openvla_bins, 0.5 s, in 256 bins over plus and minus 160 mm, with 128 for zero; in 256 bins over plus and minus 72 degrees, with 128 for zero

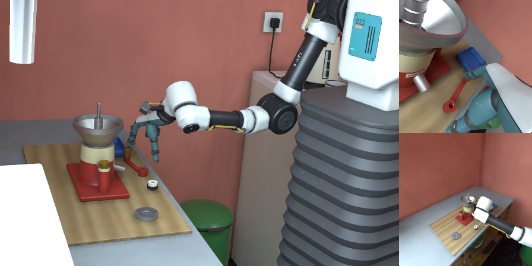R -159 47 1717, -16 92 37, -66 -38 65, 96, tips 15 -11 123, 24 104 125, 6 109 124, -10 40 66, -22 39 59. Base. Camera 714, 8 -94 -33

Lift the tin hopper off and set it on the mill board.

108 62 107 130 96 114 255 128 128 128 128 128 128 128 128 128 128 128 128 128 128 128 128 128 128
